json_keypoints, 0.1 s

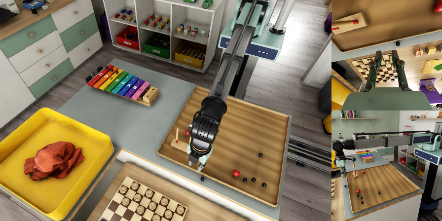R 964 38 87, 0 0 -100, 19 98 0, 27. Camera 1326 92 812, -58 -29 -76, -45 89 0
{"arm": {"points": [963.8, 38.1, 207.2, 959.5, 15.3, 87.2, 968.3, 61.0, 87.2]}}

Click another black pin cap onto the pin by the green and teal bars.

{"arm": {"points": [971.2, 71.9, 189.6, 970.2, 48.7, 69.6, 972.3, 95.3, 69.6]}}
